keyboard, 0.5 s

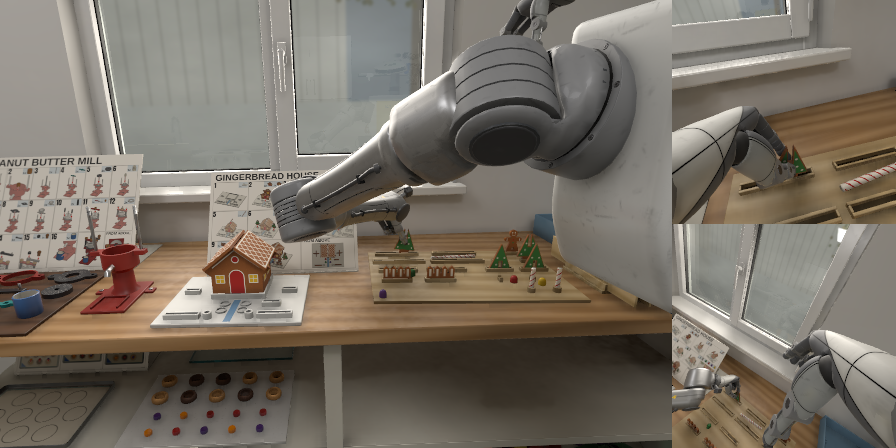R 387 -114 922, -30 94 13, -20 -19 96, 104, tips 9 -10 133, 25 112 135, 7 113 135, -11 113 131. L 191 369 1119, 47 88 10, 6 8 -100, 0, tips 16 -37 134, 17 -59 136, 7 -47 79, -11 -44 70. Base. Camera 1281, -1 27 96, 100 2 0

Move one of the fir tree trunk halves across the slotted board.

L> f3 l1
